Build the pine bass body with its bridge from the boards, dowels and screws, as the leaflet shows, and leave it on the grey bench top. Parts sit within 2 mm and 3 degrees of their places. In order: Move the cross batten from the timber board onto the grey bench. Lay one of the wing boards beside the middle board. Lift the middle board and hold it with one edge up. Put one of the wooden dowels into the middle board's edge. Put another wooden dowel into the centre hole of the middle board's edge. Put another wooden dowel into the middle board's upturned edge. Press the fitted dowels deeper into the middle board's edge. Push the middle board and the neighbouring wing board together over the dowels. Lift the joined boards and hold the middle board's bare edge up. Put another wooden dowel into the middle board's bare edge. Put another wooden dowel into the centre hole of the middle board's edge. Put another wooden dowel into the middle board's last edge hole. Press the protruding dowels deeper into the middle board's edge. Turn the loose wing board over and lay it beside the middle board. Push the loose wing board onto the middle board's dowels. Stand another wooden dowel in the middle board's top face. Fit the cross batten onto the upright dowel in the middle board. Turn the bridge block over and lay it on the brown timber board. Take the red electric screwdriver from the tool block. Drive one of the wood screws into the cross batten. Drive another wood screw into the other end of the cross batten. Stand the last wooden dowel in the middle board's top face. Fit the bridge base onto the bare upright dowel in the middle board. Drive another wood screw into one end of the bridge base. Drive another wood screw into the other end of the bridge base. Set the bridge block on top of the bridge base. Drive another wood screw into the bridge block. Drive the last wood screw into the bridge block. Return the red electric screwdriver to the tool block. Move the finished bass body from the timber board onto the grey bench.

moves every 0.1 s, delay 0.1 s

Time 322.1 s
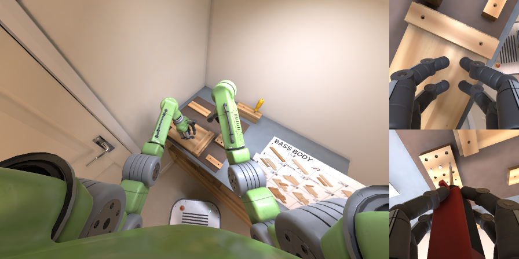C556 R536641357519596520441495581013t519487645i518515645m482526646r482478646e540612275 L493670355543590492479502402013t518514646i518486646m482486646r482514646e455607283

R462496474500493500500i503460473m503455476r503545473 L506522519499493492500
R461499476499493500500i503460473m503455476r503545473 L504519511
R460500479499493500500i503460473m503455475r503545472 L502512504
R460500480500493500500i503460473m503455475r503545472
R468502477500495500500i503460473m503455475r503545472
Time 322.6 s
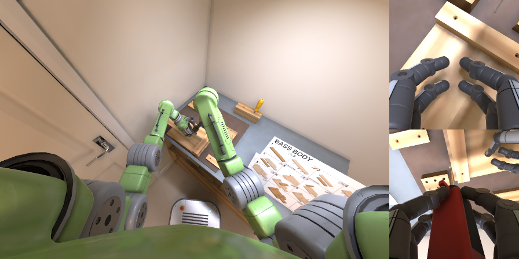C556 R516640346517596522432495573013t519487645i518515645m482526646r482478646e536611268 L495680365556582495491500400013t518514646i518486646m482486646r482514646e454610293

R478504475499497500500i503460473m503455476r503545473
R485505479i503460473m503455476r503545473
R488505485500499501500i503460473m503455475r503545472
Ri503460473m503455475r503545472
R498500497i503460473m503455475r503545472
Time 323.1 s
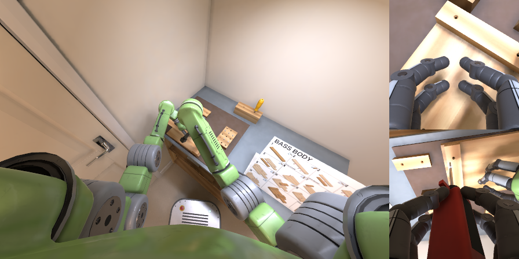C556 R504643336515596523428495569013t519487645i518515645m482526646r482478646e534612262 L496680365556582495491500400013t518514646i518486646m482486646r482514646e454610293

R500499499i503460473m503455475r503545472
Ri503460473m503455475r503545472e498503504 Le500514498
Ri503460473m503455475r503545472
Ri503460473m503455475r503545472
Ri503460473m503455475r503545472
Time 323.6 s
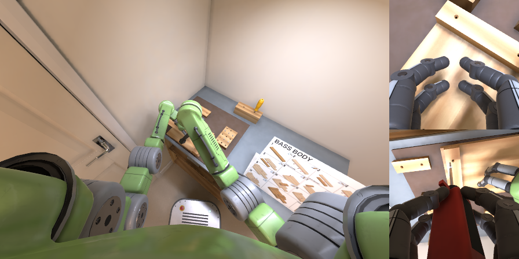C556 R503643335515596523428495569013t519487645i518515645m482526646r482478646e534612262 L496680365556583495491500400013t518514646i518486646m482486646r482514646e454614292

R500499499i503460473m503455475r503545472 L501500498
R498500501i503460473m503455475r503545472 L501503498
R496501503i503460473m503455475r503545472 L501506498
R496503502501500500500i503460473m503455475r503545472 L501507498
R498504500i503460473m503455475r503545472 L501506499
